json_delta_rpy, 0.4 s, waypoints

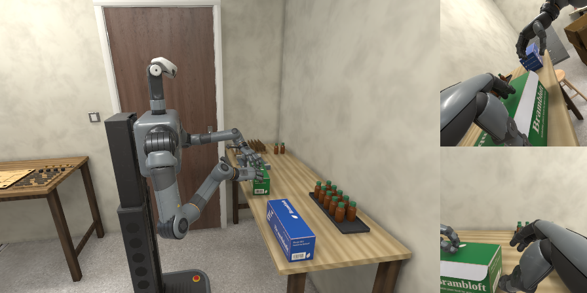R 488 30 992, 43 56 -71, 90 -30 31, 58, tips 17 10 124, 27 84 125, 6 84 125, -16 85 121. L 534 236 961, 14 -34 -93, -34 86 -37, 95, tips 17 10 123, 29 -101 125, 6 -103 125, -18 -103 121. Base. Camera 188 -1018 1535, 12 94 -32, 99 -14 -3

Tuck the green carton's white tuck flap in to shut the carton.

{"right": {"position": {"x": -0.2, "y": 0.0, "z": 0.4}, "thumb": {"thumb_x": 0.1, "thumb_y": -0.2, "thumb_z": 0.0}, "index": {"index_x": -0.1, "index_y": -0.3, "index_z": 0.3}, "middle": {"middle_x": 0.0, "middle_y": -0.2, "middle_z": 0.0}, "ring": {"ring_x": -0.3, "ring_y": -0.2, "ring_z": 0.0}}, "left": {"position": {"x": 1.1, "y": -0.2, "z": -3.4}, "thumb": {"thumb_x": -0.1, "thumb_y": -0.1, "thumb_z": 0.0}, "index": {"index_x": -0.3, "index_y": -1.4, "index_z": -0.1}, "middle": {"middle_x": 0.0, "middle_y": -0.5, "middle_z": -0.1}, "ring": {"ring_x": -0.1, "ring_y": -0.2, "ring_z": 0.0}}}
